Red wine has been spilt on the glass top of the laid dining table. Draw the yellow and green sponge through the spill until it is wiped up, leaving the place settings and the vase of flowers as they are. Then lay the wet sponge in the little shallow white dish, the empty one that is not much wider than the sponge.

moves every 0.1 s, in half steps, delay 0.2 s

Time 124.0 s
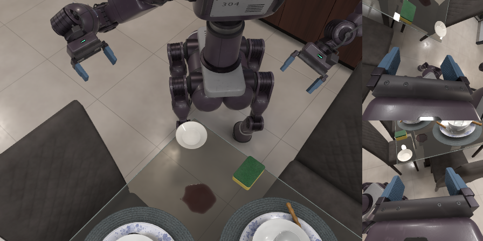C558 R436703423560545433427495432094e421737521 L585706416439564453423466554094e690648469

hold
R501492502e496490506 L498492501e494478502
R499474503497500499500e490472513 L499472503498500501500e480432508
R500454504496500500500e483450516 L498450505496500502500e464388517
R499444507e478440515 L498438505496500500500e451362522
R499442503e474434511 L499440503e441358524
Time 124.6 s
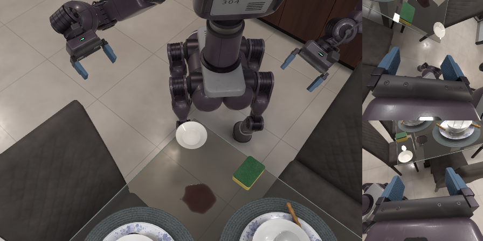C558 R436698424560543433427494432094e418732523 L585700416439563452423467554094e686636472

R499450498e478440509 L501450497e446382520
R499456498e482444509 L501460497e454408514
R500464500e485446510 L501466497503500501500e461426510
R501472497503500501500e486448512 L501474497504500500500e467440505
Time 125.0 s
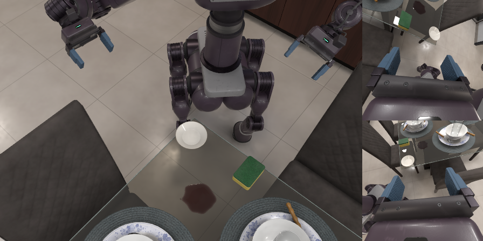C558 R436687424560543433427494432094e414719525 L585689416439563451423468555094e676612476

R500488496e490454513 L500490496e477462496
R500500496503500501500e494472511 L499502498503500501500e486484493
R499504498502500499500 Le493498494
hold
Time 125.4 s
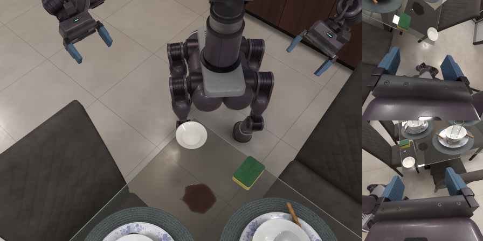C558 R436684424560545433427495431094e412710528 L585686416439564453423466554094e671603476

R500496500
hold
R508496499504502498500
R523494488514504497500
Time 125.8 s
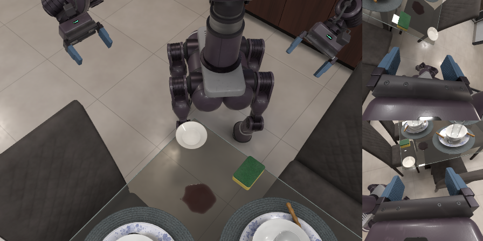C558 R436684424560545434427495431094e412711528 L585686416439564453423466554094e671603476

R541490479524506495500
R556486473530510494500
R565486469534512493500
R572486469536514492500
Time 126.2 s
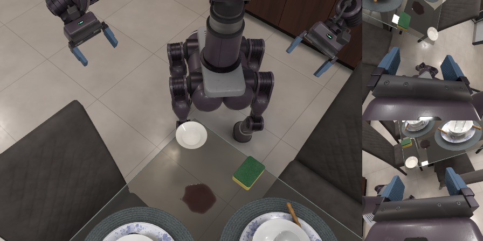C558 R444682420559552438424508435094e406704522 L585686416439564453423466554094e671603476

R575488467537516491500
R577488467536516494500
R578490464535518495500
R580492463535520495500
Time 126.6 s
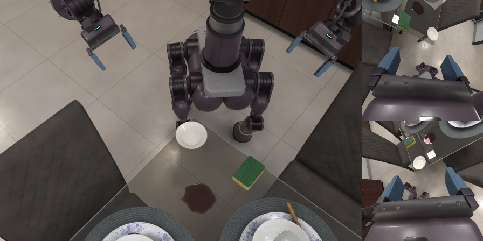C558 R459680413555564447419527448094e399691507 L585686416439564453423466554094e671603476

R581494465531522496500
R575496467526520496500
R570498470524520497500e510440412
R567502468523520497500e515446414
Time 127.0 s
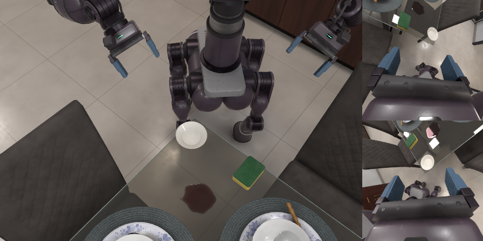C558 R475679405550573454414539468094e397675487 L585686416439564453423466554094e671603476

R569504468521522498500
R573508468521522498500
R584512464521526498500
R593516458520530501500 L499500498
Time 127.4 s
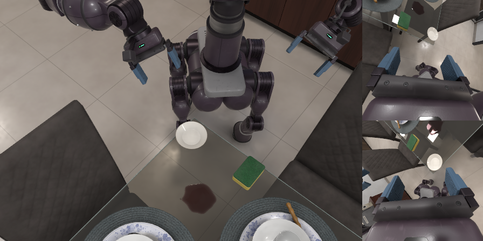C558 R489680399544579458411544488094e402669468 L585686416439564453423466554094e671603476

R599522456519534503500
R599528456517534506500 L502500499
R597536456516534507500
R594542455512536508500
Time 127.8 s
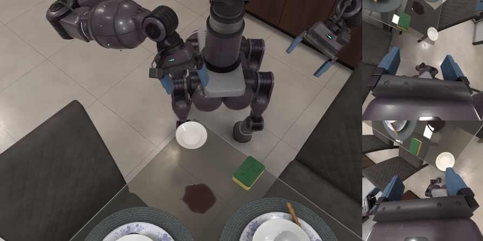C558 R508684389534585460411542515094e420676444 L585686416439564453423466554094e671603476

R590550457508536510500
R586558456507534512500
R582564458504532516500
R578570458501530519500
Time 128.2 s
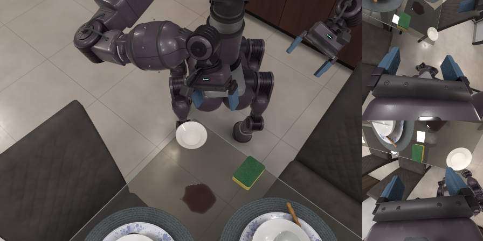C558 R527694380518590460415534540094e442681428 L585686416439564453423466554094e671603476

R572576460498528522500
R566582460495524526500
R562586462492520529500
R557588464492518533500e605490477
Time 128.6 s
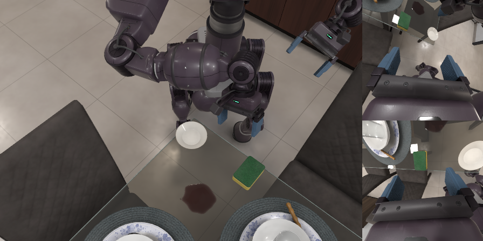C558 R542709371495591459421522557094e465685420 L585686416439564453423466554094e671603476

R547588468493514535500e603470478
R537578468492510533500e597472484
R526564474494506528500e583490497
R517546482496504521500e561496501
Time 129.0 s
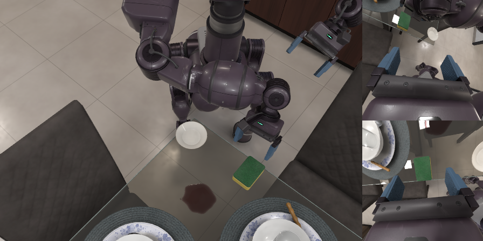C558 R552726364469584456424506564094e486681416 L585686416439564453423466554094e671603476

R507524491e530496501
R500510500499500503500
R498502501
hold
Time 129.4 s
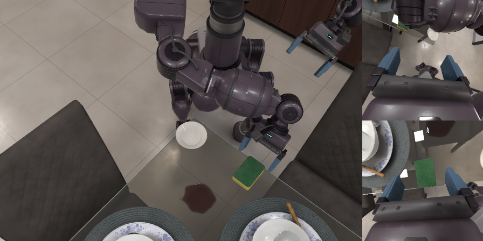C558 R554732362460580454425500566094e494680416 L585686416439564453423466554094e671603476

R499506498500500500488
R497524497
R494544496
R491562493
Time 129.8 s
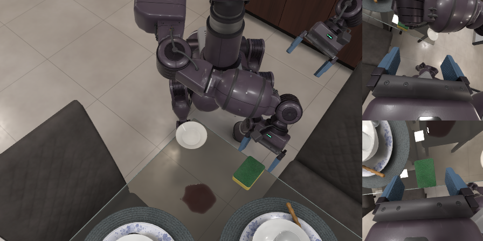C558 R554734362460580454425500566093e494681416 L585686416439564453423466554094e671603476

R489566489
R488560487
R489550489
R490540491
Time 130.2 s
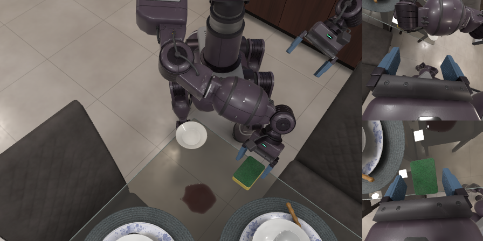C558 R552746360460580455425500566082e496687418 L585686416439564453423466554094e671603476

R493532492
R496518495
R499506498
hold
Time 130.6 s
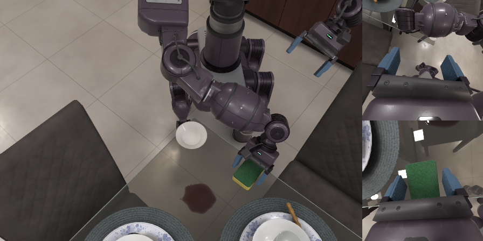C558 R550753358460580454425500566082e497690420 L585686416439564453423466554094e671603476

R500500500500500500468
hold
hold
hold
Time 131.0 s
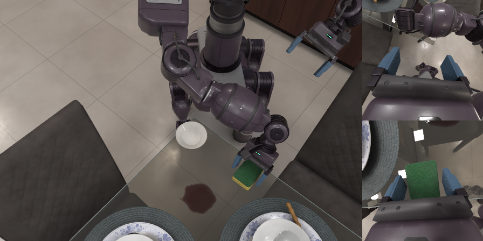C558 R550753358460580454425500566074e497690420 L585686416439564453423466554094e671603476

hold
hold
hold
hold
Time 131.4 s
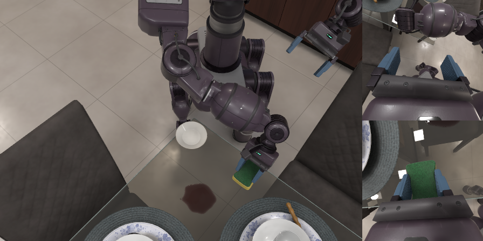C558 R550753358460580454425500566052e497690420 L585686416439564453423466554094e671603476

R484484498
R465468495
R444462490
R433470490
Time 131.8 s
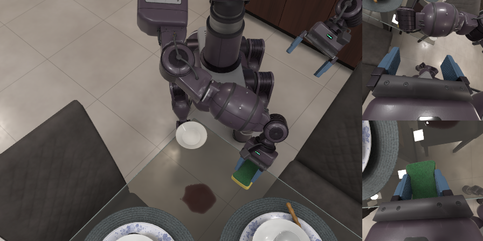C558 R547750357460579454425500566051e493688418 L585686416439564453423466554094e671603476

R417482488
R406494486
R400502487
R400504487
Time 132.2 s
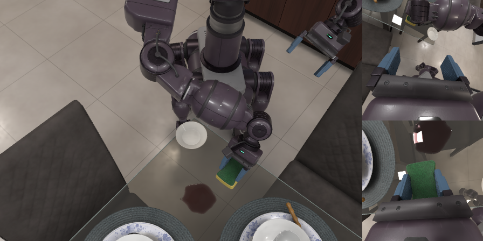C558 R531746356460580454425500566051e477685418 L585686416439564453423466554094e671603476

R401506484
R401506484
R399506485
R402504486
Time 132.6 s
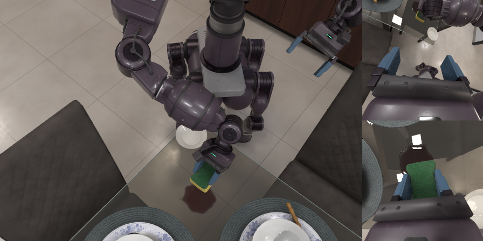C558 R511747353460580454425500566051e461684421 L585686416439564453423466554094e671603476

R415504487
R433504490
R461502494
hold
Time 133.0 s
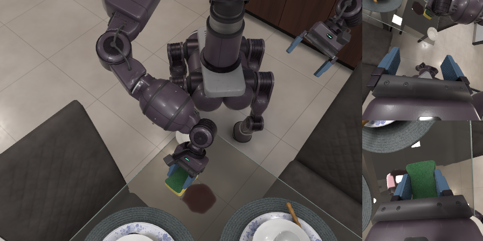C558 R493748350460580454425500566051e449682424 L585686416439564453423466554094e671603476

hold
hold
R502516499
R504530498e514510497
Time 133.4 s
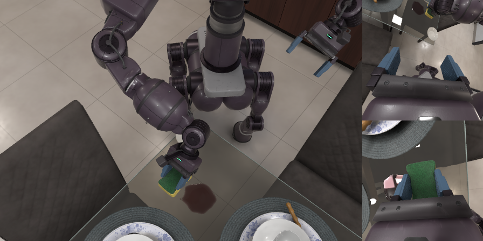C558 R491748350460580454425500566051e448682425 L585686416439564453423466554094e671603476

R507536497
R511524489
R526516479
R538508467
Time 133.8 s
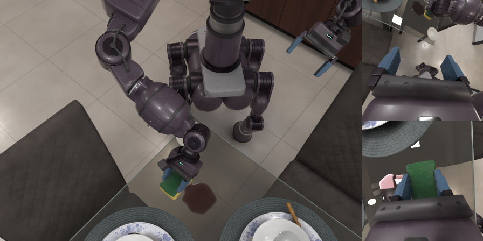C558 R492753349460579454425500566052e451684424 L585686416439564453423466554094e671603476

R552506457
R553504455
R555502456499500498500
R554504457
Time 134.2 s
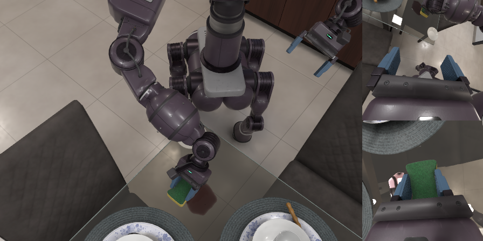C558 R501754341460580455425500566052e464686421 L585686416439564453423466554094e671603476

R555504456
R556504462
R552502490
R542502519
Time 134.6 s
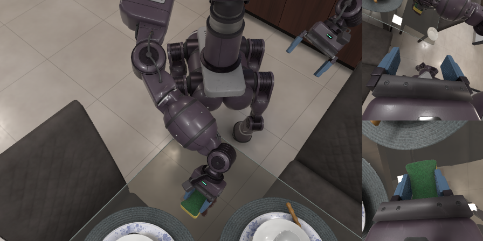C558 R511754333460580455425500566052e480687418 L585686416439564453423466554094e671603476

R512504540
R479504550
R454504551
R448504547
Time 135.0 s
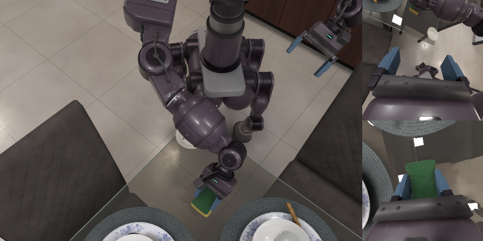C558 R515754339460579454425501566052e477687419 L585686416439564453423466554094e671603476

R449504544
R453504539
R467504526
hold
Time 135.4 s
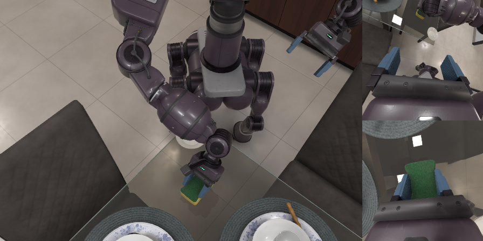C558 R506754348461579454425501566052e462687421 L585686416439564453423466554094e671603476

hold
hold
R496480506
R497456514503498501500
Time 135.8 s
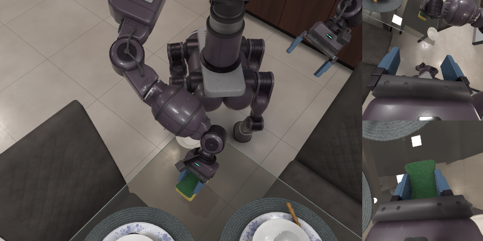C558 R504754349461580454425501566052e460686422 L585686416439564453423466554094e671603476

R497442529501494502500
R501446549500492500500
R499464572500484500500e443472514
R501482588502476499500e439478520
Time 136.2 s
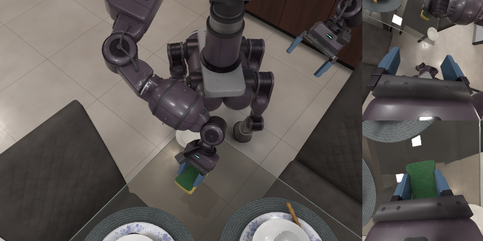C558 R504744355462579453423500563051e453681423 L585686416439564453423466554094e671603476

R501496603502472499500e440488527
R502500607500472500500e445494529
R501502599500474500500e452496526
R500506586500476500500e462498524
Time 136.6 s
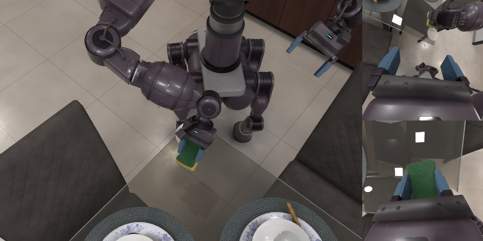C558 R505741374471580447412500548051e441678427 L585686416439564453423466554094e671603476

R500512565500484500500
R502518547500492500500
R500528532
R500530522502498499500
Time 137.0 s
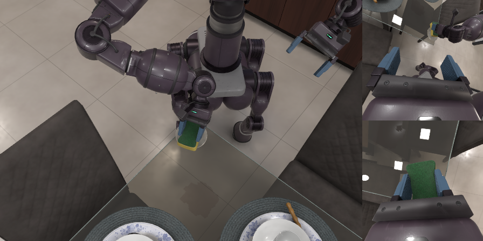C558 R505744389478579443407500537051e436679431 L585686416439564453423466554094e671603476

R501520513
hold
hold
R500502500
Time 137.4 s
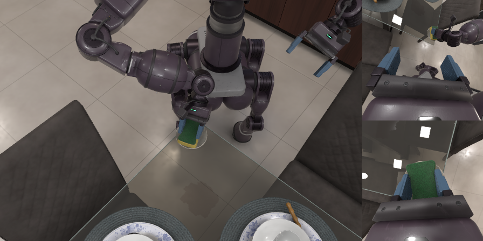C558 R505747392478580444407500536051e435681433 L585686416439564453423466554094e671603476

hold
hold
R500500500500500500529
hold
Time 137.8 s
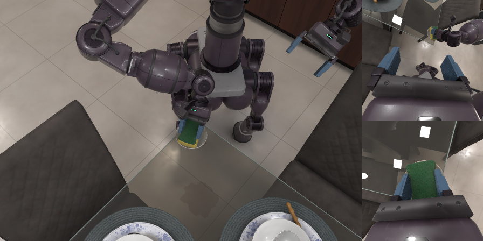C558 R505748392478580444407500536051e435681433 L585686416439564453423466554094e671603476

hold
hold
hold
hold
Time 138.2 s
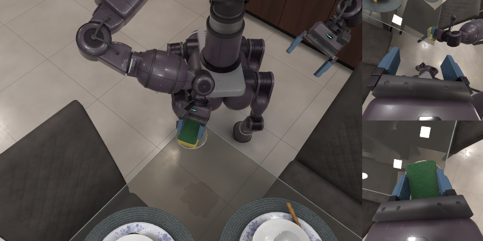C558 R505748392478580444407500536073e435682433 L585686416439564453423466554094e671603476

hold
hold
R502488504
R503468512
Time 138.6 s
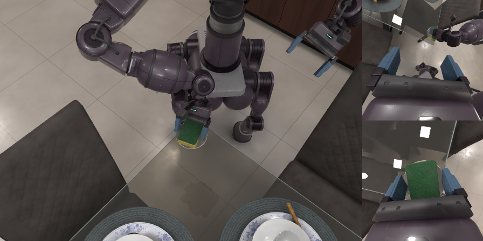C558 R505748392478580444407500536080e435681433 L585686416439564453423466554094e671603476

R506446519
R508436525e496468491
R512428530500500500514e499464487
R516420539e502464488
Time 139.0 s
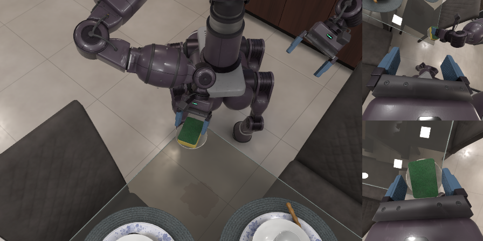C558 R506738395479580444407501536080e434677432 L585686416439564453423466554094e671603476

R515418543501500502500
R514426540
R509450527
R505478511
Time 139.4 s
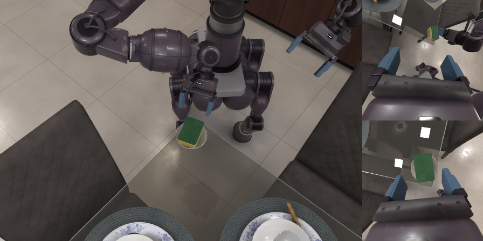C558 R510722403478580444407500536093e435671430 L585686416439564453423466554094e671603476

hold
hold
hold
R500500500
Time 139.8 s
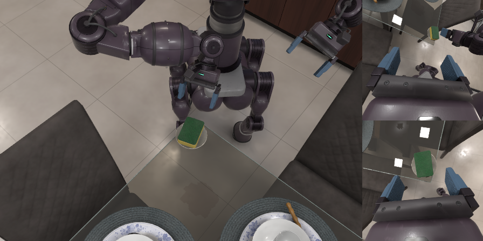C558 R510719405478580444407500536094e435670429 L585686416439564453423466554094e671603476

hold
hold
hold
hold
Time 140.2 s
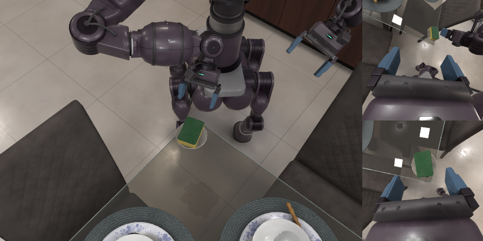C558 R510719405478580444407500536094e435670429 L585686416439564453423466554094e671603476

hold
hold
hold
hold
